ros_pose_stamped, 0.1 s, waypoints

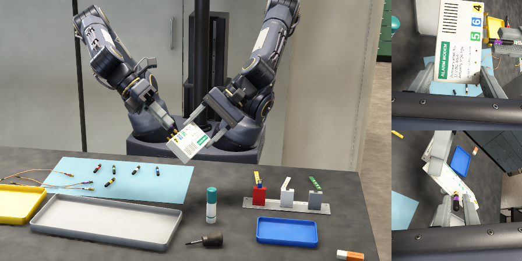R 565 39 240, 17 77 -62, 69 36 63, 18. L 520 111 199, 38 -63 -68, -16 -77 62, 70. Camera 1938 412 845, -89 -19 -40, -22 98 1
right_pose: {position: {x: 0.5646, y: 0.0392, z: 0.2395}, orientation: {x: -0.371, y: -0.819, z: -0.429, w: 0.092}}
right_gripper: {position: 0.0179}
left_pose: {position: {x: 0.5202, y: 0.1113, z: 0.1986}, orientation: {x: 0.916, y: -0.009, z: 0.213, w: 0.340}}
left_gripper: {position: 0.0696}

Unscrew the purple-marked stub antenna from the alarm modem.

right_pose: {position: {x: 0.5646, y: 0.0396, z: 0.2393}, orientation: {x: -0.566, y: -0.698, z: -0.392, w: 0.198}}
left_pose: {position: {x: 0.5198, y: 0.1115, z: 0.1993}, orientation: {x: 0.916, y: -0.013, z: 0.214, w: 0.338}}
left_gripper: {position: 0.0595}
